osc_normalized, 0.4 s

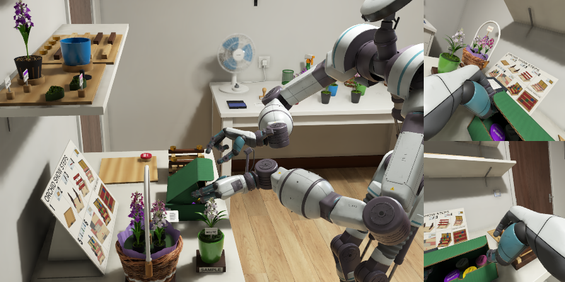R 644 -169 154, 78 20 -59, 52 -74 43, 24, tips 21 28 153, 22 89 154, 9 55 92. L 764 20 104, 75 -51 -42, -61 -78 -15, 0, tips 21 -45 153, 25 -68 154, 9 -55 83. Base. Camera 1151 1483 936, -26 -88 -39, -96 28 1

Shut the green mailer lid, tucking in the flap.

[0.177, 0.382, 0.231, -0.639, 0.191, 0.526, 0.60, 0.000, 0.000, 0.000, 0.000, 0.000, 0.000, 0.000, 0.000, 0.008, 0.000, 0.000, 0.000, 0.000, 0.000, 0.000, 1.00, 0.000, 0.000, 0.000, 0.000, 0.000, 0.000, 0.000, 0.000, 0.000, 0.000, 0.000, 0.000]
